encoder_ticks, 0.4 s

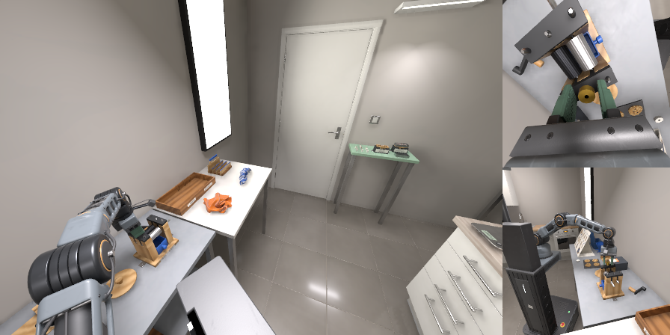R joints 99 53 55 -9 70 -104, -59 -598 188, -15 -1 -99, -14 99 1, 36. Torso joints 577. Base. Head -130 29. Camera -118 96 772, -56 -67 -49, -77 64 0
3171,2649,2673,1948,2849,863,36,577,0,0,2048,571,2380

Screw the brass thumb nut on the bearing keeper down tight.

3199,2674,2624,2044,2898,804,36,577,0,0,2048,572,2380
